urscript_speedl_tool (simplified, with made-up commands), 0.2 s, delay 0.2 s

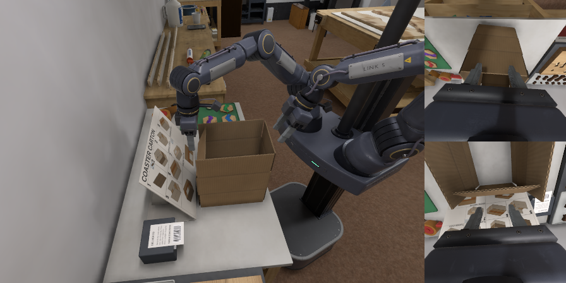R -83 490 541, -1 100 0, 1 0 -100, 60. L 222 480 560, -41 91 -1, 1 0 -100, 60. Base. Camera 1591, -2 68 74, 100 3 0

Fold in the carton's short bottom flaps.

right: speedl(in_tool([0.074, 0.002, 0.056, 0.02, -0.03, -0.02]), a=5)
right: rq_move(117)
left: speedl(in_tool([-0.061, -0.002, 0.042, -0.03, 0.01, -0.05]), a=5)
left: rq_move(116)
set_base([0.000, 0.000, 0.00])
